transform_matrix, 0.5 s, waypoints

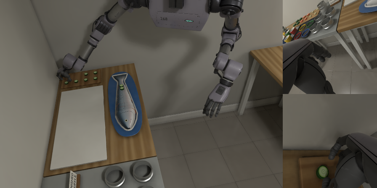R 137 -788 36, 0 1 -100, -17 -99 -1, 24, tips 16 20 108, 23 73 110, 5 43 74, -11 40 66, -27 37 59. L 219 235 149, 0 0 -100, -90 43 0, 96, tips 15 12 123, 26 -105 124, 5 -106 125, -16 -106 122, -40 -102 103. Base. Camera 1091 242 1027, -67 -31 -68, -35 93 -8
right matrix: 0.985 -0.172 0.003 0.137 -0.172 -0.985 0.010 -0.788 0.001 -0.010 -1.000 0.036; gripper: 0.024; thumb: 0.016 0.020 0.108; index: 0.023 0.073 0.110; middle: 0.005 0.043 0.074; ring: -0.011 0.040 0.066; little: -0.027 0.037 0.059
left matrix: -0.435 -0.900 0.001 0.219 -0.900 0.435 0.001 0.235 -0.002 0.000 -1.000 0.149; gripper: 0.096; thumb: 0.015 0.012 0.123; index: 0.026 -0.105 0.124; middle: 0.005 -0.106 0.125; ring: -0.016 -0.106 0.122; little: -0.040 -0.102 0.103
base: 0.000 0.000 0.000

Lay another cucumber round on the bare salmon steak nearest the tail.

right matrix: 0.985 -0.172 -0.002 0.137 -0.172 -0.985 -0.001 -0.787 -0.002 0.002 -1.000 0.009; gripper: 0.013; thumb: 0.016 0.025 0.108; index: 0.023 0.063 0.109; middle: 0.005 0.043 0.073; ring: -0.012 0.040 0.065
left matrix: -0.435 -0.900 0.001 0.220 -0.900 0.435 0.000 0.235 0.000 -0.001 -1.000 0.149
